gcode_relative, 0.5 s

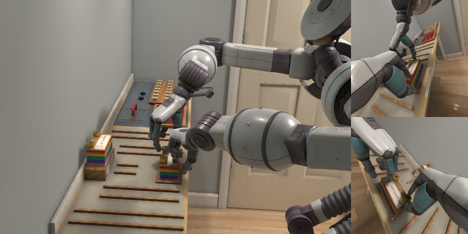R 696 136 77, -1 3 -100, 82 57 1, 17, tips 19 31 153, 23 83 155, 9 54 93. L 641 251 68, 13 -26 -96, -56 78 -29, 16, tips 22 -32 153, 23 -83 155, 9 -54 93. Base. Camera 616 1489 681, 3 -94 -35, -100 -5 4

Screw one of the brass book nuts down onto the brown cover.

T1 G91 G1 X-0.6 Y1.7 Z0.1 A-0.2 B-0.1 C0.2 S15.7
T1 M100 (thumb) 1.5 0.5 0.0
T1 M100 (index) -0.8 1.9 0.0
T2 G91 G1 X0.4 Y-0.1 Z19.5 A0.4 B0.2 C0.6 S15.9
